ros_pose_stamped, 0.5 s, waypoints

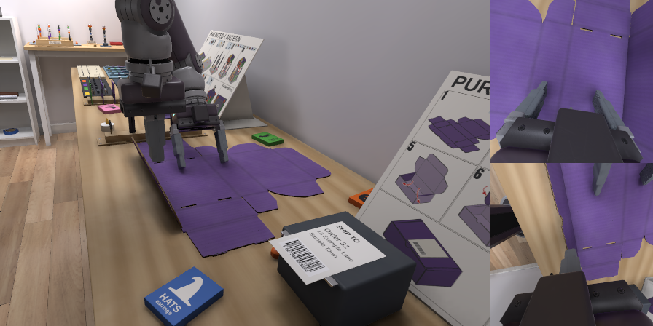R 373 -59 97, 3 0 -100, 100 1 3, 0. L 497 54 20, 1 -53 -84, -100 -2 0, 89. Base. Camera 267 -588 318, 42 81 -40, 90 -44 6
right_pose: {position: {x: 0.3729, y: -0.0586, z: 0.0973}, orientation: {x: 0.704, y: 0.710, z: 0.009, w: 0.010}}
right_gripper: {position: 0.0000}
left_pose: {position: {x: 0.4975, y: 0.0542, z: 0.0201}, orientation: {x: 0.686, y: -0.672, z: 0.199, w: 0.195}}
left_gripper: {position: 0.0895}
base: {forward: 0.0000, left: 0.0000, turn_left: 0.000}

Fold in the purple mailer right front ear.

right_pose: {position: {x: 0.3391, y: -0.1576, z: 0.0834}, orientation: {x: 0.703, y: 0.709, z: -0.037, w: -0.036}}
left_pose: {position: {x: 0.4936, y: 0.0524, z: 0.0064}, orientation: {x: 0.683, y: -0.677, z: 0.193, w: 0.195}}
left_gripper: {position: 0.0900}
base: {forward: -0.0003, left: -0.0003, turn_left: 0.000}
